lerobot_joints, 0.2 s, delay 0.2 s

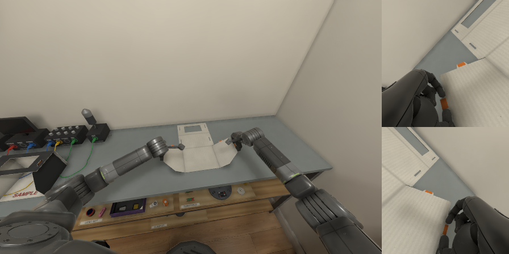R joints 55 15 -54 62 33 -56 13, 646 -94 882, 10 -10 -99, 91 40 5, 12, tips 15 29 106, 17 67 108, 6 45 62, -10 42 56, -22 42 51. L joints 29 44 -41 109 13 -89 62, 468 303 881, -2 14 -99, -91 -41 -4, 13, tips 15 -28 106, 17 -66 108, 6 -45 63, -10 -43 56, -22 -42 51. Torso joints 364. Base. Camera 76 24 1466, 74 21 -64, 27 -96 0
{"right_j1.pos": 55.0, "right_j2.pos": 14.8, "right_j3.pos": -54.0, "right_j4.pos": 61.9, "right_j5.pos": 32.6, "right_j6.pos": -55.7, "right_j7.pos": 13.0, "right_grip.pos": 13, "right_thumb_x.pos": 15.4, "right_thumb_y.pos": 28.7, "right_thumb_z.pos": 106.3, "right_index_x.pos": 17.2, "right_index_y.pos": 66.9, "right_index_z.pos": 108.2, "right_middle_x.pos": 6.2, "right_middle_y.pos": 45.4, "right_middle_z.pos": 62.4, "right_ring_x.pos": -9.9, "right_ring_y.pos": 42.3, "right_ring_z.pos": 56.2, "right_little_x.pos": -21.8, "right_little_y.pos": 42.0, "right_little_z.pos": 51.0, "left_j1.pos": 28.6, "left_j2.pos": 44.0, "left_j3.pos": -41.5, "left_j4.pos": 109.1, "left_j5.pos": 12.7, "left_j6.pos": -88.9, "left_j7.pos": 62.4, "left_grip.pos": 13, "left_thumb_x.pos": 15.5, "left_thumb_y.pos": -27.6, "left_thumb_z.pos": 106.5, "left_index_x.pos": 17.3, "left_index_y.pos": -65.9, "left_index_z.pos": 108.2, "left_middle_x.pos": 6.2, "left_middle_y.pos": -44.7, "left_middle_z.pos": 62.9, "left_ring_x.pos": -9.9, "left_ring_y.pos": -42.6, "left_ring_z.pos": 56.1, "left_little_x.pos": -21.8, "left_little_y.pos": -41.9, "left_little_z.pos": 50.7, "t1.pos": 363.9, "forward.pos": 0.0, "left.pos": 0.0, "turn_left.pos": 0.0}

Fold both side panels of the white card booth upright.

{"right_j1.pos": 55.3, "right_j2.pos": 15.3, "right_j3.pos": -53.3, "right_j4.pos": 61.0, "right_j5.pos": 35.1, "right_j6.pos": -55.1, "right_j7.pos": 10.7, "right_grip.pos": 18, "right_thumb_x.pos": 15.2, "right_thumb_y.pos": 24.9, "right_thumb_z.pos": 106.6, "right_index_x.pos": 17.1, "right_index_y.pos": 69.8, "right_index_z.pos": 108.0, "right_middle_x.pos": 6.2, "right_middle_y.pos": 45.0, "right_middle_z.pos": 62.6, "right_ring_x.pos": -10.0, "right_ring_y.pos": 42.5, "right_ring_z.pos": 56.1, "right_little_x.pos": -21.3, "right_little_y.pos": 41.6, "right_little_z.pos": 51.3, "left_j1.pos": 27.3, "left_j2.pos": 45.6, "left_j3.pos": -40.3, "left_j4.pos": 110.1, "left_j5.pos": 14.1, "left_j6.pos": -87.6, "left_j7.pos": 62.6, "left_grip.pos": 18, "left_thumb_x.pos": 15.4, "left_thumb_y.pos": -25.1, "left_thumb_z.pos": 106.4, "left_index_x.pos": 17.3, "left_index_y.pos": -68.6, "left_index_z.pos": 108.1, "left_middle_x.pos": 6.3, "left_middle_y.pos": -44.7, "left_middle_z.pos": 62.8, "left_ring_x.pos": -9.9, "left_ring_y.pos": -41.6, "left_ring_z.pos": 56.1, "left_little_x.pos": -21.4, "left_little_y.pos": -41.9, "left_little_z.pos": 50.6, "t1.pos": 363.9, "forward.pos": 0.0, "left.pos": 0.0, "turn_left.pos": 0.0}
